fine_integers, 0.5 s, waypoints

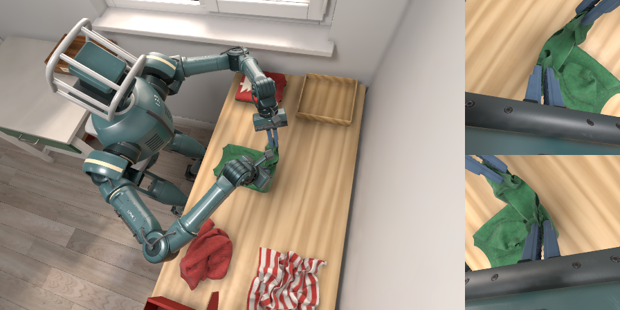R 535 -59 178, 25 44 -86, 87 -50 0, 6. L 542 53 179, 25 -44 -86, -93 -35 -8, 6. Base. Camera 644 -387 1045, -24 37 -89, 95 28 -14
53550,-5912,17806,-24276,-13972,-6551,559,54200,5285,17878,23110,-16325,6935,581,0,0,0

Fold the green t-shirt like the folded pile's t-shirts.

56360,-7131,17826,-24819,-13260,-6688,708,57748,3996,17957,22478,-16975,6893,734,-2995,-1874,545
